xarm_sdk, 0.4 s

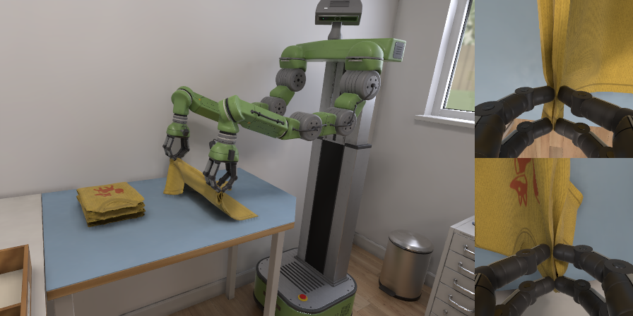R 681 -207 929, 13 0 -99, 99 0 13, 0, tips 18 -10 144, 18 7 142, -18 7 143, -18 -7 143. L 678 165 928, 13 0 -99, -99 0 -13, 0, tips 18 10 143, 18 -7 142, -18 -8 143, -18 8 143. Base. Camera 1133 945 1282, -54 -80 -27, -84 54 7
right.set_servo_cartesian([681.2, -207.3, 929.0, 172.3, -0.2, 90.1])
right.set_gripper_position(2)
right.move_thumb(18.2, -9.8, 143.8)
right.move_index(18.4, 6.5, 142.4)
right.move_middle(-18.4, 7.5, 143.2)
right.move_ring(-18.4, -6.5, 142.8)
left.set_servo_cartesian([678.4, 165.3, 928.3, -172.3, -0.2, -90.0])
left.set_gripper_position(1)
left.move_thumb(18.4, 9.6, 143.1)
left.move_index(18.4, -6.6, 142.1)
left.move_middle(-18.4, -8.0, 143.3)
left.move_ring(-18.4, 7.7, 143.0)
base.move(0.0, 0.0, 0.0)

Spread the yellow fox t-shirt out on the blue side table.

right.set_servo_cartesian([697.0, -207.4, 973.3, 168.9, -0.1, 90.1])
right.set_gripper_position(0)
right.move_thumb(18.2, 18.0, 126.6)
right.move_index(18.4, -28.8, 116.9)
right.move_middle(-18.4, -29.6, 115.9)
right.move_ring(-18.4, 29.3, 116.4)
left.set_servo_cartesian([694.6, 165.7, 972.5, -168.9, 0.0, -90.0])
left.set_gripper_position(0)
left.move_thumb(18.4, -16.3, 127.1)
left.move_index(18.4, 28.4, 116.9)
left.move_middle(-18.4, 29.4, 115.9)
left.move_ring(-18.4, -28.9, 116.5)
base.move(0.0, 0.2, 0.0)
